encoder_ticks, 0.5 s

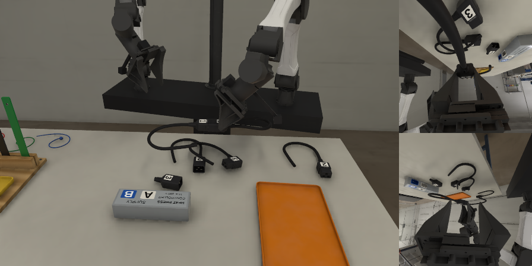R joints 20 -14 123 34 57 -30, 331 -124 186, 29 68 -68, -88 46 8, 62. L joints 13 17 100 41 48 -58, 439 128 135, 13 -71 -69, 98 19 -1, 34. Camera 1193 266 539, -84 -23 -49, -26 97 -1
2274,1892,3445,2439,2701,1712,62,2191,2246,3183,2511,2598,1390,34

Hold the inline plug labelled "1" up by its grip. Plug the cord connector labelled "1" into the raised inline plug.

2234,1811,3420,2580,2843,1789,62,2045,2362,3018,2579,2564,1344,24
